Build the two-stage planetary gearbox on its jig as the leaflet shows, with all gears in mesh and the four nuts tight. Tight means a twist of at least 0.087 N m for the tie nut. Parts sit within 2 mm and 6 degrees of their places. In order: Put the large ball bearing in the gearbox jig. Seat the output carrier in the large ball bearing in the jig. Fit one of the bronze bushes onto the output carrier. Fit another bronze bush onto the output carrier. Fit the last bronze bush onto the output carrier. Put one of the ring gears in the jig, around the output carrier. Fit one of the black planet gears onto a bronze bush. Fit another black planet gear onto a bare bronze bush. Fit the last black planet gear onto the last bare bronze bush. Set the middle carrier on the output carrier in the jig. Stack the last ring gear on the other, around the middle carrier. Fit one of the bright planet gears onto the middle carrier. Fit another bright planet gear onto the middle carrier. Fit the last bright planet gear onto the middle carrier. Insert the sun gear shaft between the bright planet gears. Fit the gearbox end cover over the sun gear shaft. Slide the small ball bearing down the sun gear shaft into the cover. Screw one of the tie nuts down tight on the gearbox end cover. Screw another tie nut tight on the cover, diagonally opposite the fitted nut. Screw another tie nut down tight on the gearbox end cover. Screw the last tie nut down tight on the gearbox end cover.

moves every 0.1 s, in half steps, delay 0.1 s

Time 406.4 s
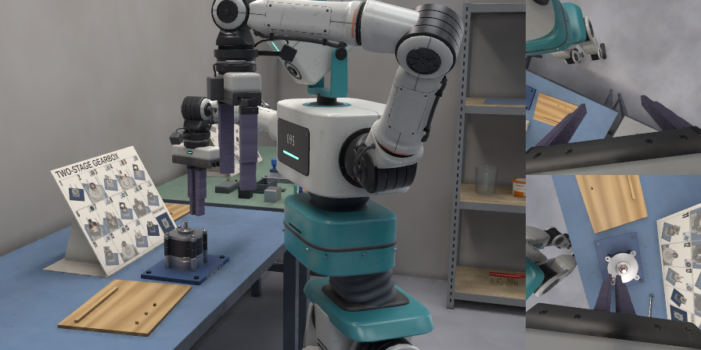C511 R458612683499600499419500559009e491555748 L491558530500600500529500404128e562501507

R512540522
R504532508500490500500
R502518501502454501500
R500506500502414501500
R500500500500398500500
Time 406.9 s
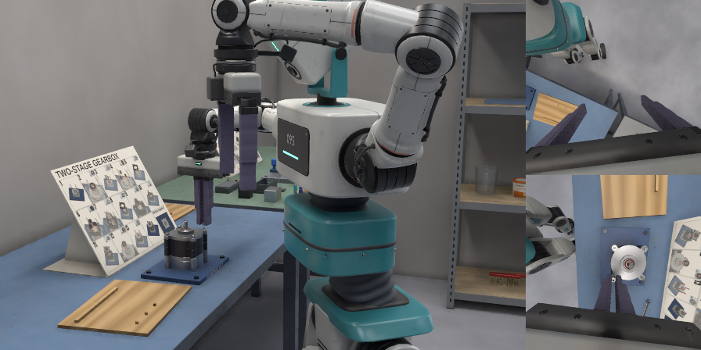C511 R461620687499600500403499523009e500557751 L491558530500600500529500404128e562501507

R500500500500396500500
R498500499500394500500
R500500500501394498500
R500500500501394498500e498506499
R500500500500394500500
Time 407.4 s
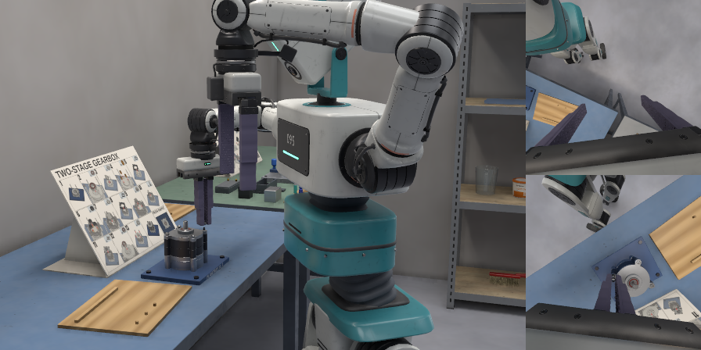C511 R461620687500600500428500430009e500557751 L491558529500600500529500404128e562501507

R500498500500394500500
R500500500500394500500
R500500500500394500500
R499500502502394501500
R499500502502392501500
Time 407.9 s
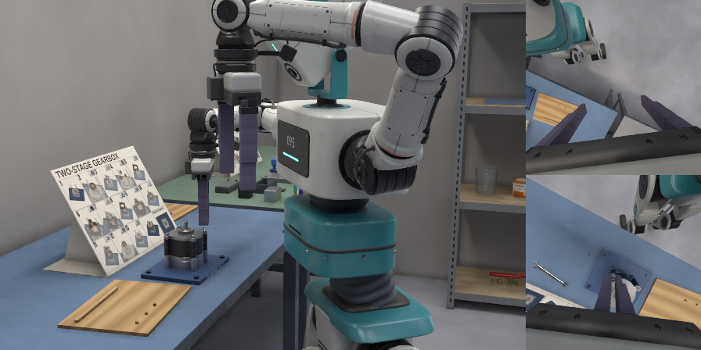C511 R461620687500600500521500402009e500557751 L491558530500600500529500404128e562502507

R500500500500400500500
R500500500500438500500
hold
hold
hold
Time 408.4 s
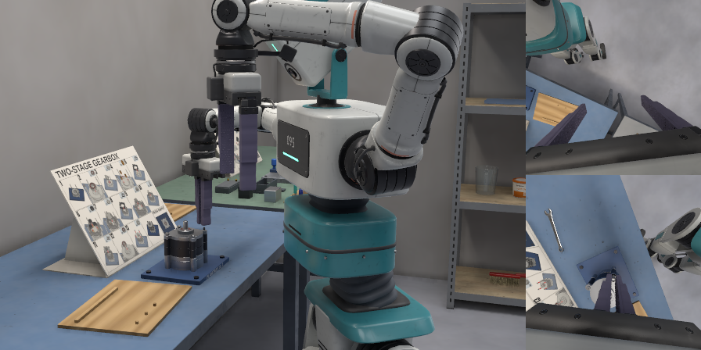C511 R461620687500600500564500423009e500557751 L491558530500600500529500404128e562502507

R500504500
R500508500
R500510500
R500508500
R500508500500498500500
R500508500
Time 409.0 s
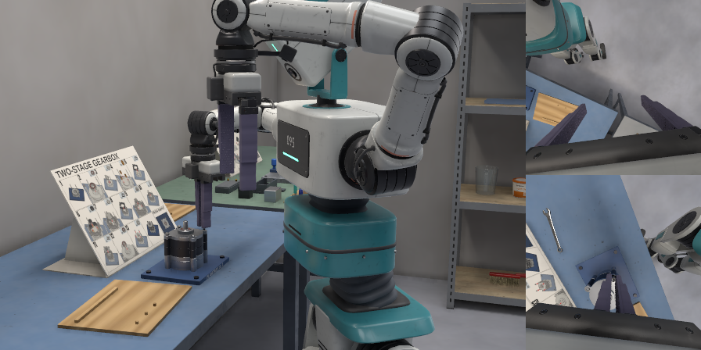C511 R461622687500600500564500423009e500557751 L491558530500600500529500404128e562502507

R498506499500500500500
R500504500
R499504502
hold
hold
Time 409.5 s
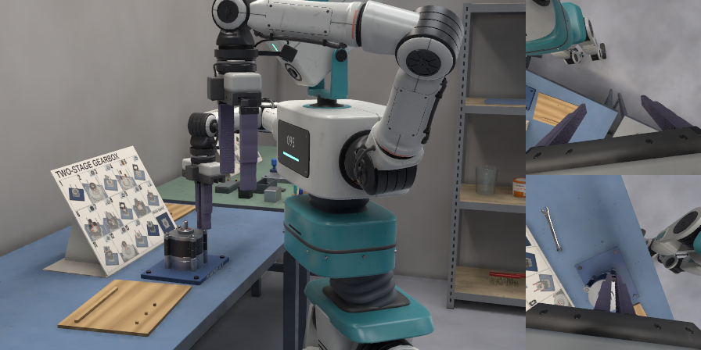C511 R461623687500600500564500423009e500557751 L491558529500600500529500404128e562502507

R499504502500546500500
R499504502500590500500
R499504502500606500500
R499504502500608500500
R499504502500608500500
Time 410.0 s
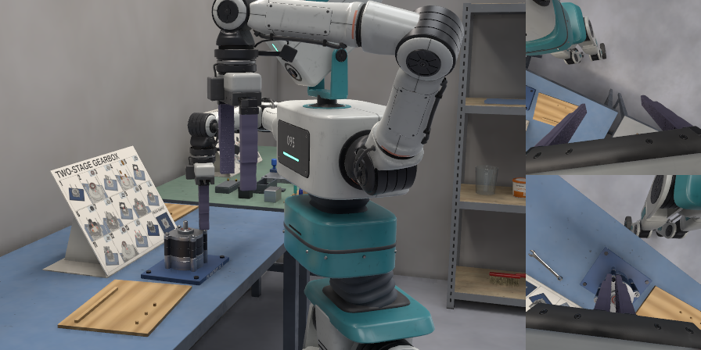C511 R461623687500600500496500400009e500556751 L491558529500600500529500404128e562502507

R499504502500608500500
R499504502500608500500
R499504502500608500500
R499504502500608500500
R499504502500608500500
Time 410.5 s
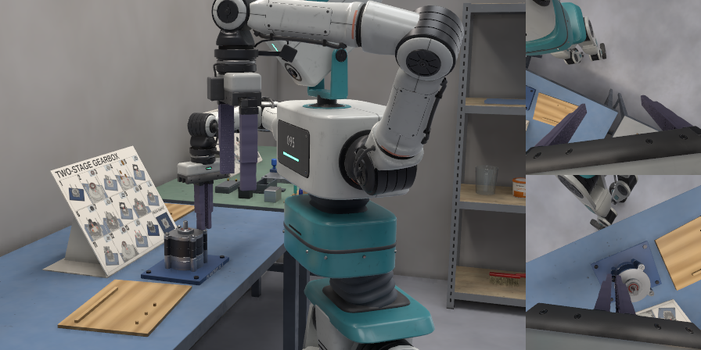C511 R461623687500600500413500451009e500556751 L491558529500600500529500404128e562502507

R499504502500608500500
R499504502500608500500
R499504502500608500500e499506502
R499504502500608500500
R499502502500608500500
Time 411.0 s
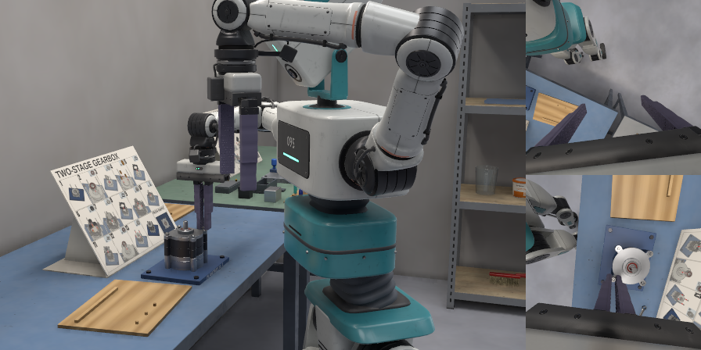C511 R461623687500600500408500539009e500556751 L491558529500600500529500404128e562502507

R499502502500608500500
R499502502500608500500
R499502502500608500500
R499502502502608501500
R499502502502606501500
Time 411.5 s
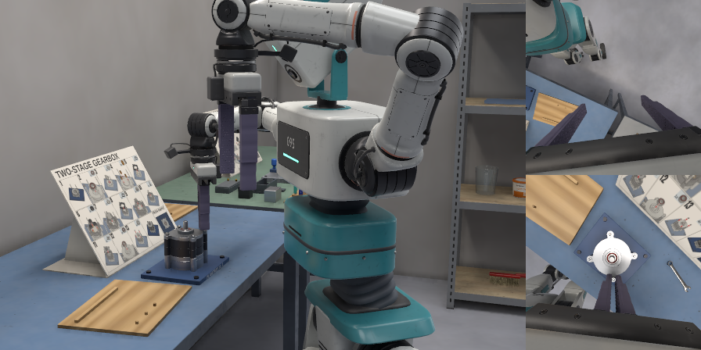C511 R461623687500600500495500600009e500556751 L491558529500600500529500404128e562502507

R499502502500606500500
R499502502500606500500
R499502502500606500500
R499502502500606500500
R499502502500608500500e497508501 Le500498500
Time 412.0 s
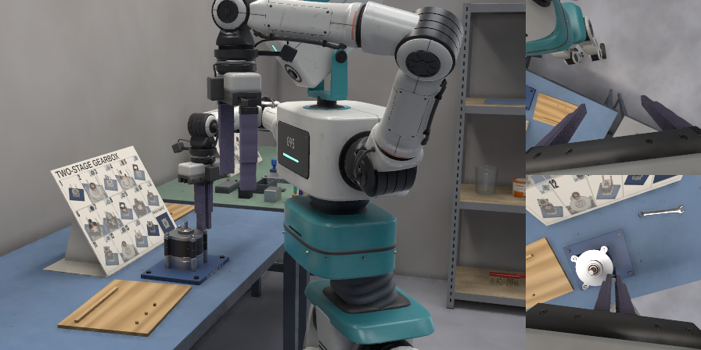C511 R461623687500600500582500558009e501556751 L491558529500600500529500404128e562502507

R499502502500608500500
R499502502500606500500
R499502502501598498510
R499502502501562498507
hold
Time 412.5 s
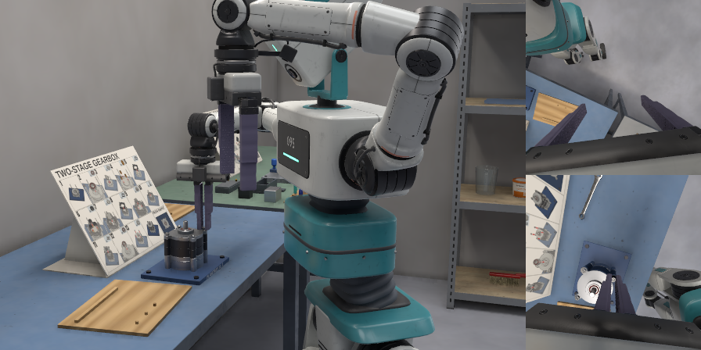C511 R461623687500600500597500474009e500556751 L491558529500600500529500404128e562502507

hold
R499502502502500501500
hold
R501500498500492500500
R501500498500454500500
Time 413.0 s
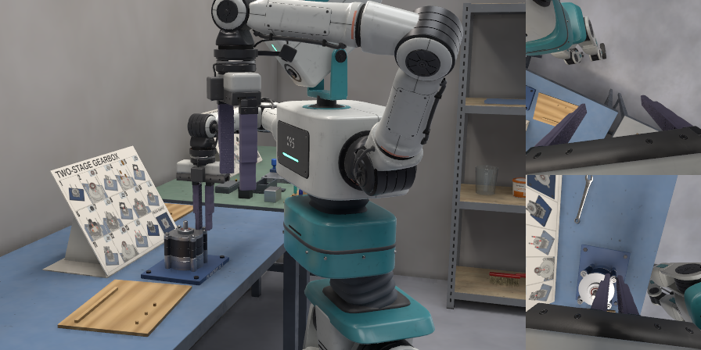C511 R461623687500600500597500475016e500556751 L491558530500600500529500404128e562502507

R498500499500414500500
R498500499500398500500
R500500500500396500500
R502500501500394500500
R500498500500394500500
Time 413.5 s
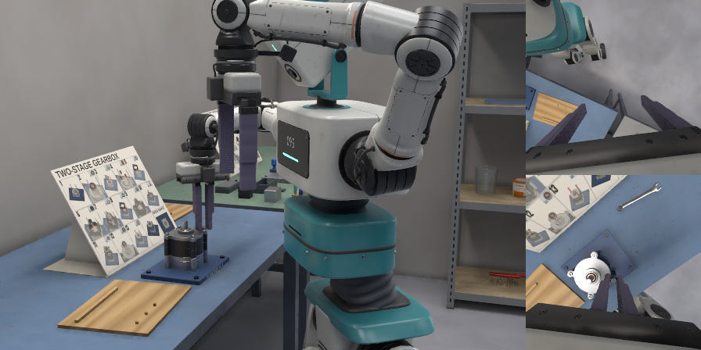C511 R461623687500600500585500553016e500556751 L491558530500600500529500404128e562502507

R500500500500394500500
R500500500500394500500
R500500500500394500500
R500500500500394500500
R500500500500394500500
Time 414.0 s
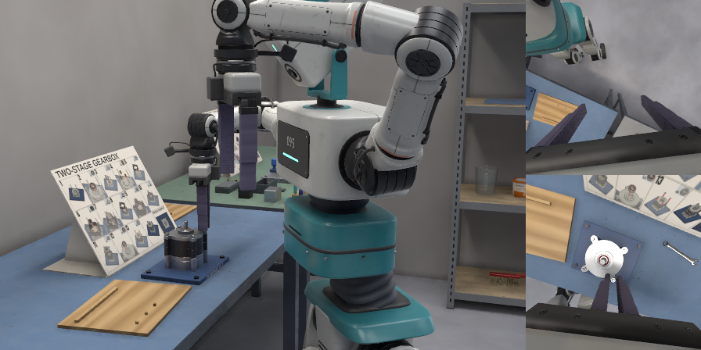C511 R461623687500600500500500600016e500556751 L491558530500600500529500404128e562502507

R500500500500394500500e500508500 Le500498500
R500500500500396500500
R498498499500396500500
R502500501500394500500
R500500500500394500500
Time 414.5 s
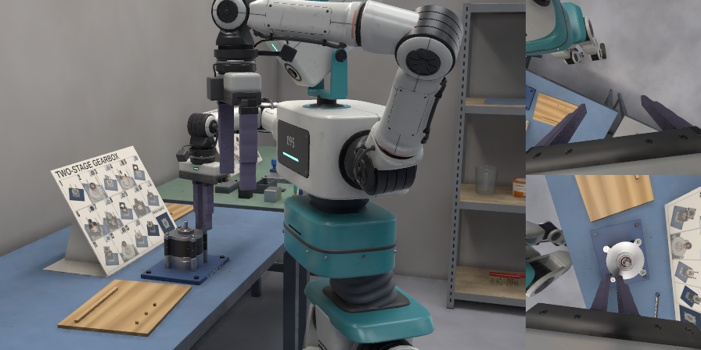C511 R461623687500600500411500545016e500556751 L491558530500600500529500404128e562502507

R500500500500394500500
R500500500500394500500
R500500500500394500500
R500500500500394500500
R500500500500396500500
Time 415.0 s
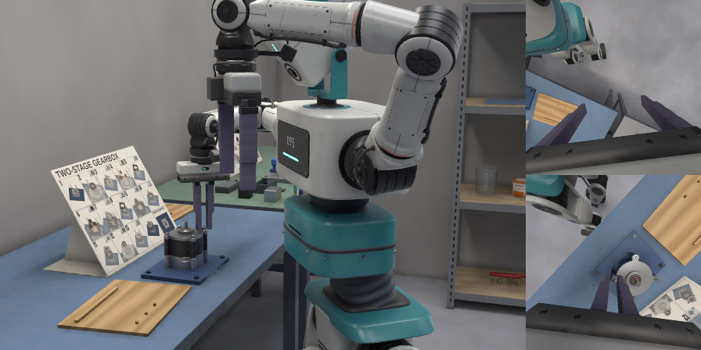C511 R461623687500600500415500448016e500556751 L491558530500600500529500404128e562502507

R500500500500396500500
R500500500500394500500
R500500500502394501500
R500500500502394501500
R500500500501402498500
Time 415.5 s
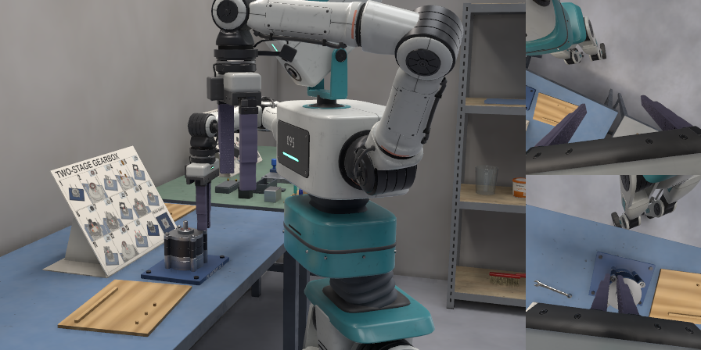C511 R461623687499600500488500401016e501556751 L491558530500600500529500404128e562502507

R500500500501440498500
R500500500500478500500
hold
R500500500500502500484
hold
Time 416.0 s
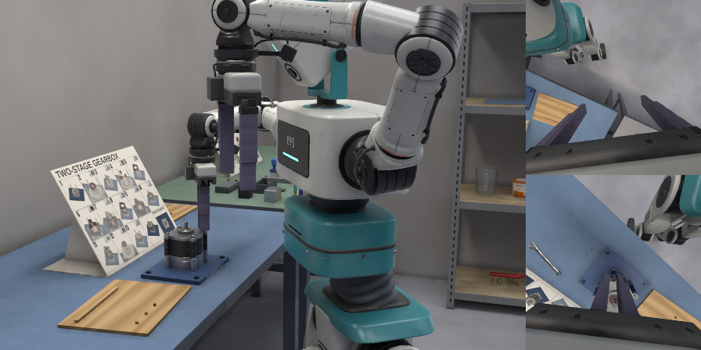C511 R461623687500600500525500403016e500556751 L491558530500600500529500404128e562502507

R500500500500500500500
hold
hold
hold
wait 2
R500500500500544500500
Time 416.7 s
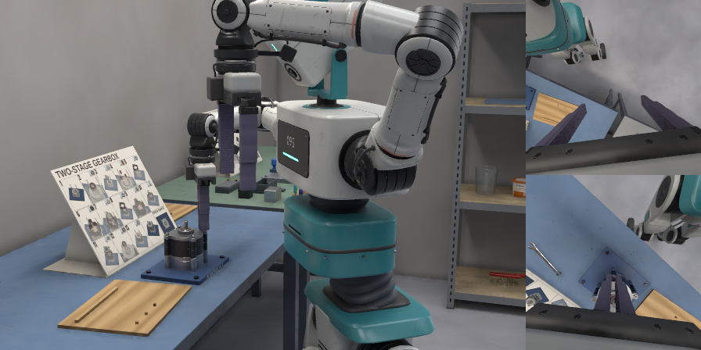C511 R461623687500600500525500403009e500556751 L491558530500600500529500404128e562502507

R500500500500590500500
R500500500500604500500
R500500500500606500500
R500500500500606500500
R500500500500606500500
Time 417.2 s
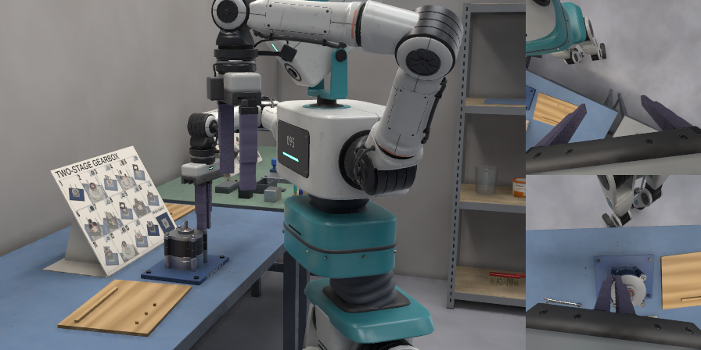C511 R461623687500600500437500423009e500555751 L491558530500600500529500404128e562502507

R500500500500606500500
R500500500500606500500
R500500500499606502500
R498500499499606502500
R498500499500604500500
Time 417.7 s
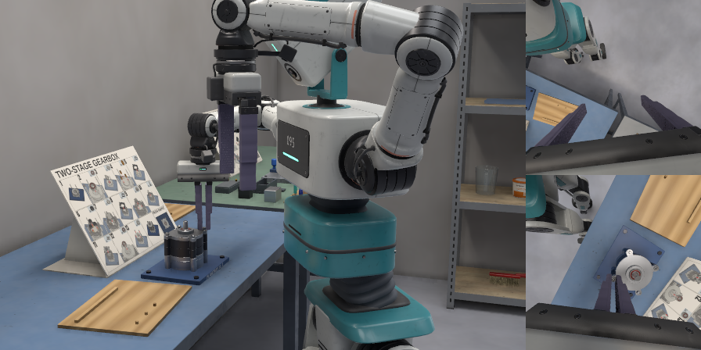C511 R461623687500600500401500512009e500555751 L491558530500600500529500404128e562502507

R498500499500604500500
R498500499500606500500
R498500499499606502500e501504503
R498498499499606502500
R497498501499606502500
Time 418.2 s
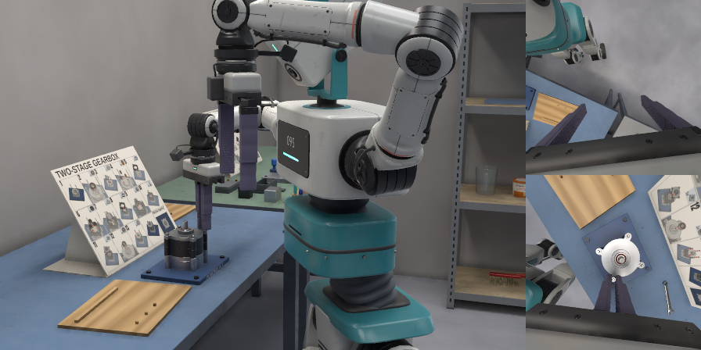C511 R461623687500600500448500586009e500555751 L491558530500600500529500404128e562502507

R497498501500606500500
R497498501502606501500
R497498501502606501500
R497498501500606500500
R497498501500606500500
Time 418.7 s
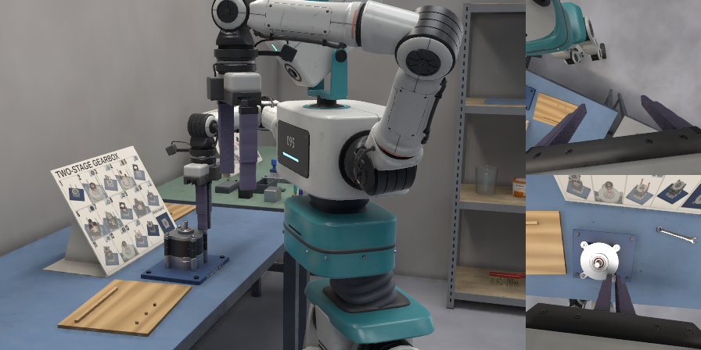C511 R461623687501600500554500584009e500555751 L491558530500600500529500404128e562502507

R497498501502606501500
R497498501502606501500
R499498502502606501500
R499498502500606500500e501504503
R499498502500598500510
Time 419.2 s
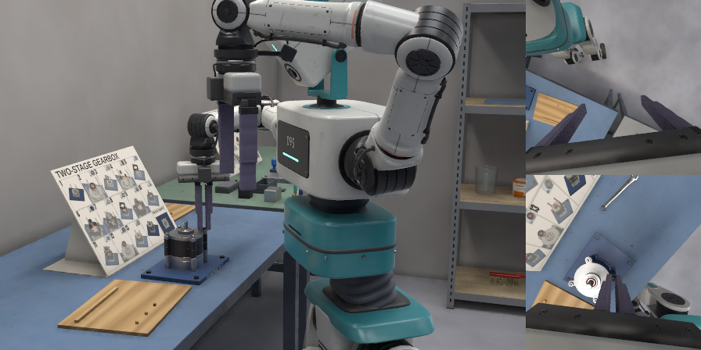C511 R461623687500600500600500500009e500555751 L491558529500600500529500404128e562502507

R499498502502560501507
R499498502502522501500
hold
hold
hold
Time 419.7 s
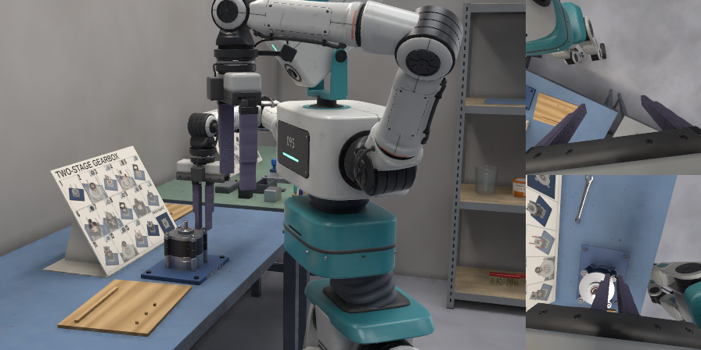C511 R461623687500600500596501472016e500555751 L491558530500600500529500404128e562502507

R500500500500492500500
R500500500500454500500
R500502500500414500500
R500502500500398500500
R500500500500396500500
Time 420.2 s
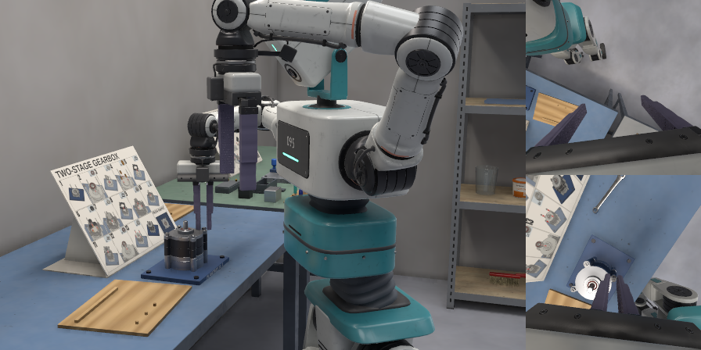C511 R461623687500600500597500525016e500555751 L491558530500600500529500404128e562502507

R500498500500394500500
R500500500500394500500
R502500501500394500500
R500500500500394500500
R500500500500394500500
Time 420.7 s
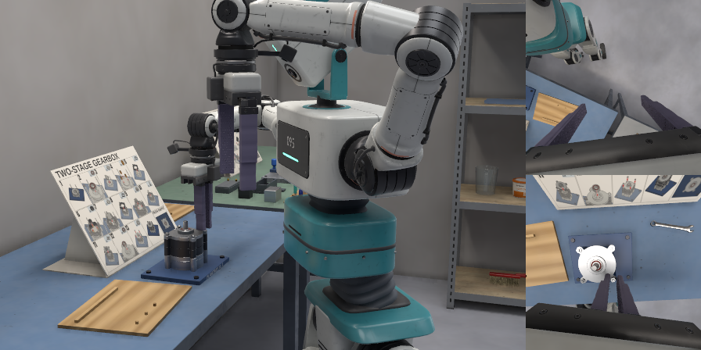C511 R461623687500600500530500595016e500555751 L491558530500600500529500404128e562502507

R500500500500394500500e497506501
R500500500500394500500
R500500500500394500500
R500500500500396500500
R500500500500396500500
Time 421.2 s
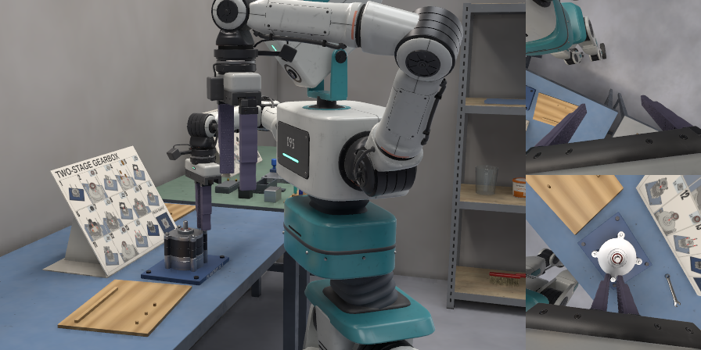C511 R461623687500600500436500576016e500555751 L491558530500600500529500404128e562502508

R500500500500394500500
R500500500500394500500
R500500500500394500500
R500500500500394500500
R500500500500394500500
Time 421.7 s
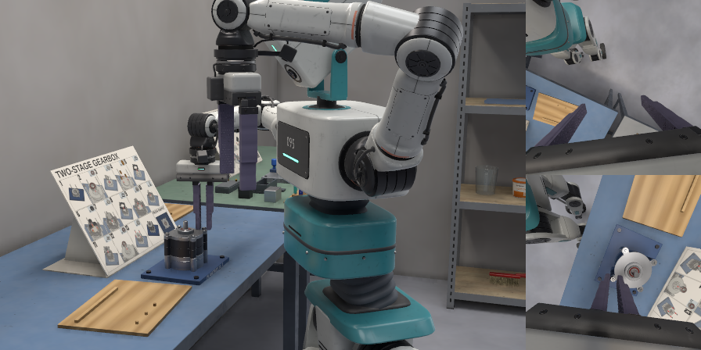C511 R461623687500600500401500486016e500555751 L491558530500600500529500404128e562502508

R500500500500396500500
R500500500500396500500
R500500500500394500500e497506501
R500502500500394500500
R500500500500394500500
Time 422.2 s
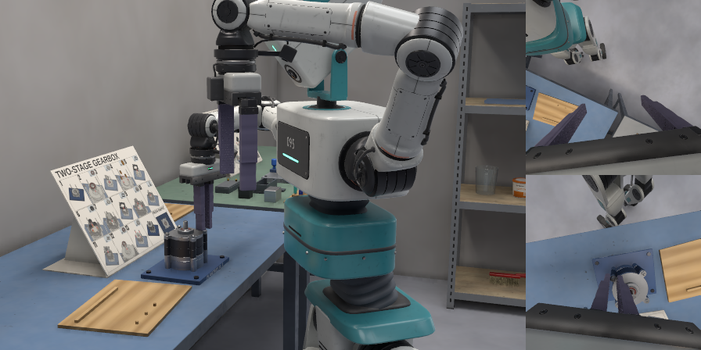C511 R461623687500600500459499409016e500555751 L491558530500600500529500404128e562502508

R502500501501394498500
R500500500500402500500
R500500500500440500500
R500500500502478501500
hold
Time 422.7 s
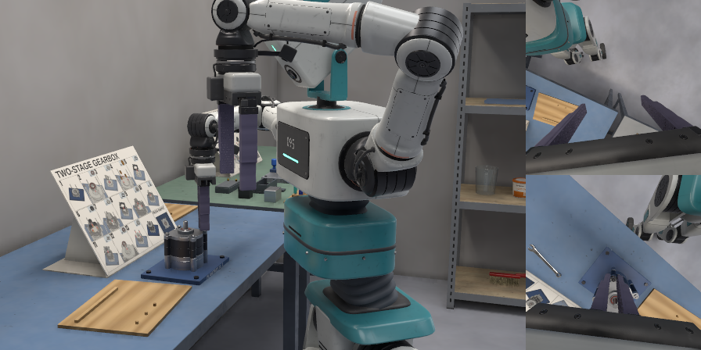C511 R461623687500600500525500403016e500555751 L491558530500600500529500404128e562502508

R500500500500502500484
hold
hold
R500500500500500500500
hold
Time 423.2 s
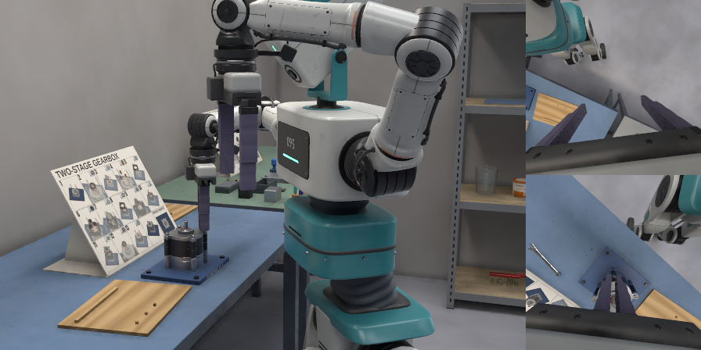C511 R461623687500600500524500403009e500555751 L491558530500600500529500404128e562502508

hold
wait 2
R500500500500544500500
R500500500500590500500
R500500500500604500500
R500500500500604500500
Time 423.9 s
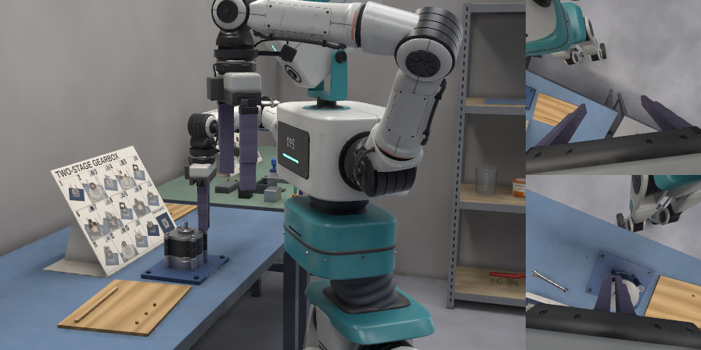C511 R461623687500600500481500402009e500555751 L491558530500600500529500404128e562502508

R500500500500606500500
R500500500500606500500
R500500500500604500500
R500500500499606502500
R500500500499606502500
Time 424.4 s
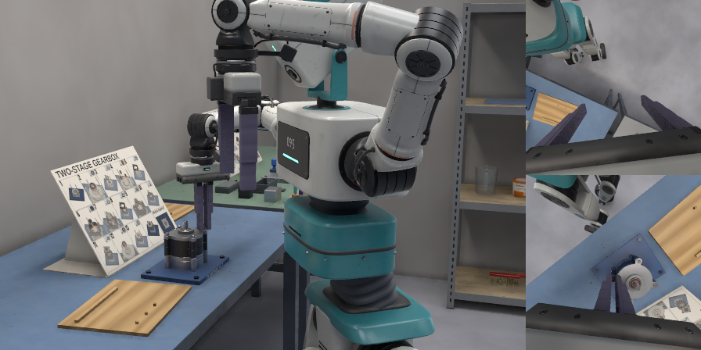C511 R461623687500600500404500472009e500555751 L491558530500600500529500404128e562502508

R500500500500606500500
R500500500500606500500
R498500499500604500500
R498500499500604500500
R497500501499606502500
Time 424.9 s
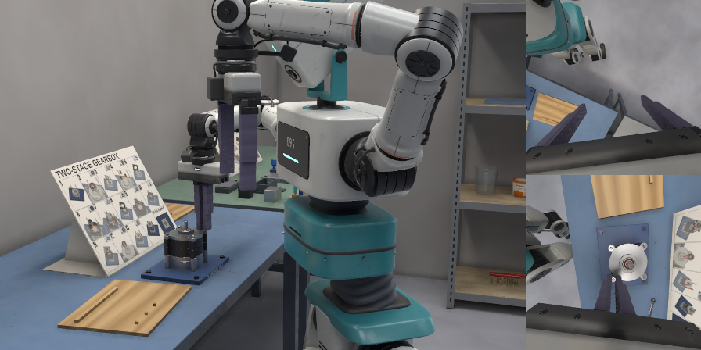C511 R461623687500600500419500558009e500555751 L491558530500600500529500404128e562502508

R497500501499606502500e503502502
R497500501500606500500
R497500501500606500500
R497500501502606501500
R497500501502606501500
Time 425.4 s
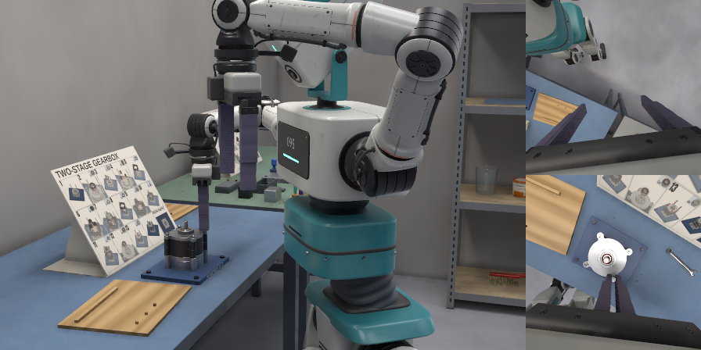C511 R461623687501600500506500600009e500555751 L491558530500600500529500404128e562502508

R497500501501606503500
R497498501502606501500
R499498502500604500500
R499498502500604500500
R499498502502606501500
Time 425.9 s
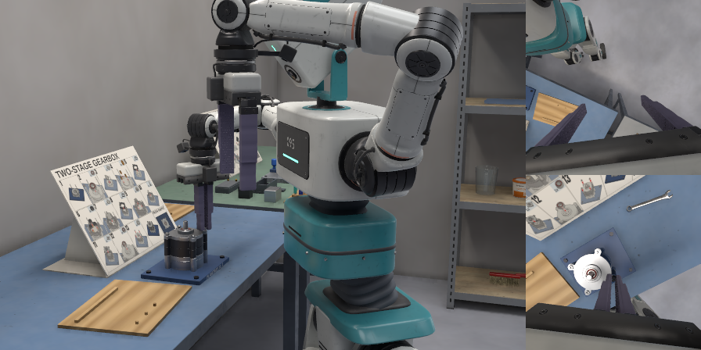C511 R461623687500600500587500549009e500554751 L491558530500600500529500404128e562502508

R499498502502606501500e499506502
R499498502500598500510
R499498502500562500507
hold
hold
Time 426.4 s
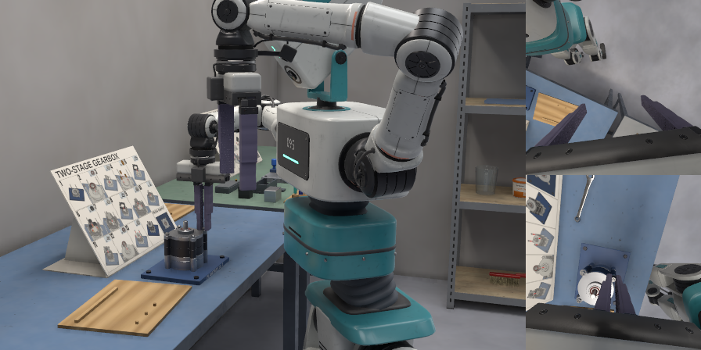C511 R461623687500600500596500473009e500555751 L491558530500600500529500404128e562502508

hold
R500500500
R500500500500492500500
R500500500500456500500
R501500498500416500500
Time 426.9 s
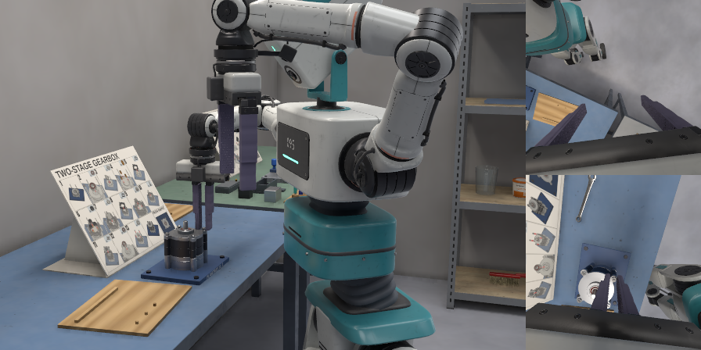C511 R461623687500600500599500487016e500555751 L491558530500600500529500404128e562502508

R501502498500398500500
R500502500500394500500
R500500500500394500500
R500500500500394500500
R500500500500394500500
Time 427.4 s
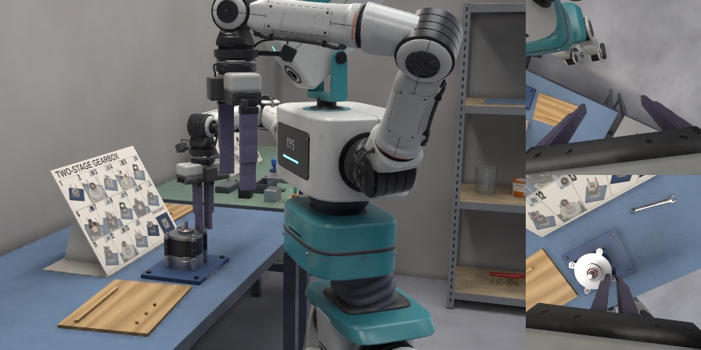C511 R461623687500600500572500569016e500555751 L491558530500600500529500404128e562502508

R500500500500394500500
R500500500500394500500
R500500500500394500500
R500500500500396500500
R500500500500396500500e503506502 Le500498500
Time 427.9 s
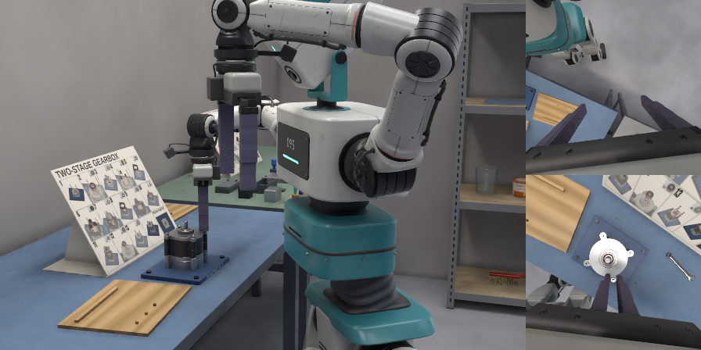C511 R461623687500600500480500598016e500554751 L491558530500600500529500404128e562502508

R500500500499394502500
R500500500500394500500
R502500501500394500500
R500500500500394500500
R500500500500394500500
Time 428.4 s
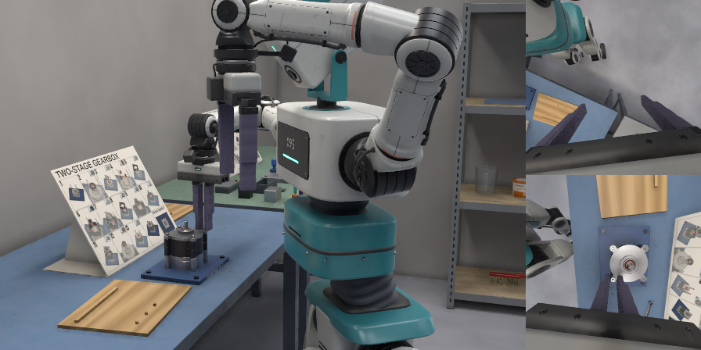C511 R461623687500600500403500526016e500555751 L491558530500600500529500404128e562502508

R500500500500394500500
R500500500500396500500
R500500500500396500500
R500500500500394500500
R500500500500394500500
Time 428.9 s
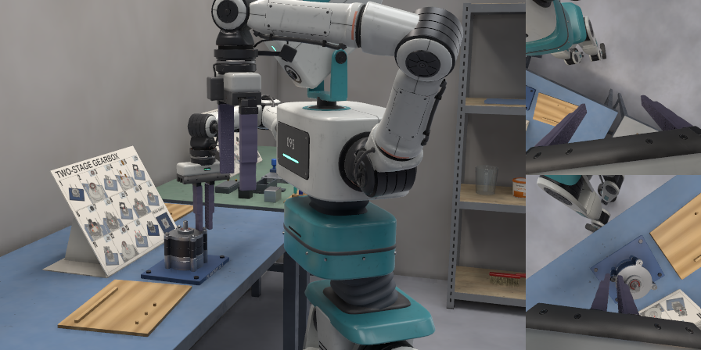C511 R461623687500600500427500432016e501554751 L491558530500600500529500404128e562502508

R500500500500394500500
R500500500502394501500
R500500500502394501500
R500500500501402498500
R500500500501440498500
